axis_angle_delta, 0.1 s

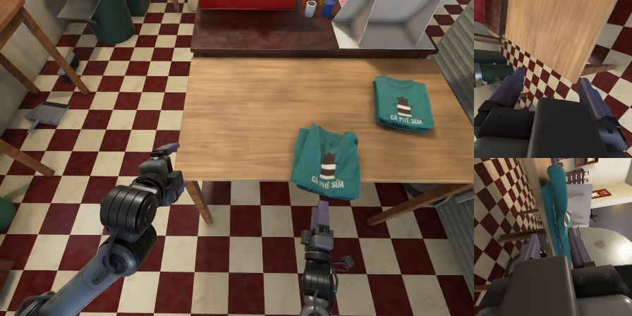R 432 -230 794, 99 -14 -6, 6 -1 100, 49. L 461 179 957, 73 -6 -69, -68 -18 -71, 92. Base. Head 5 62. Camera 224 5 1471, 47 4 -88, 8 -100 0

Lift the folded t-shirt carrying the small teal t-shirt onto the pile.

right position: -0.5 0.0 -0.8; rotation: 0.13 -0.99 -0.01 1.0; gripper: 4.7
left position: 0.0 0.0 0.0
base: 0.0 0.0 0.0
